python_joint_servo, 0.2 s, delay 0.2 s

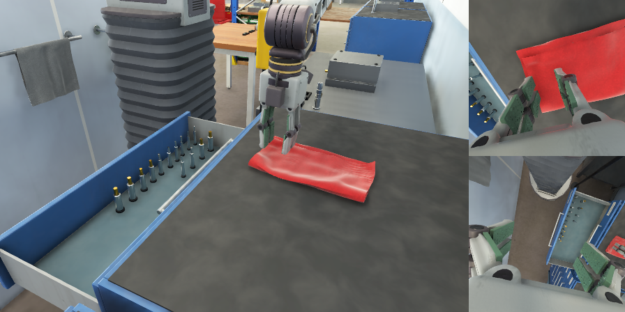R joints 118 13 -81 91 -62 104 -97, 423 76 626, 0 0 -100, 0 100 0, 112. L joints 58 85 -70 85 88 -78 -6, 492 645 239, 0 0 -100, 8 100 0, 39. Torso joints 473. Camera 1079 810 565, -77 -35 -52, -42 91 1
right.servo_j([2.062, 0.233, -1.410, 1.588, -1.075, 1.813, -1.686])
right.gripper.move(0.112)
left.servo_j([1.012, 1.487, -1.217, 1.478, 1.542, -1.361, -0.098])
left.gripper.move(0.039)
torso.move(0.473)

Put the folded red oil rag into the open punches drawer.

left.servo_j([1.006, 1.480, -1.218, 1.469, 1.542, -1.355, -0.098])
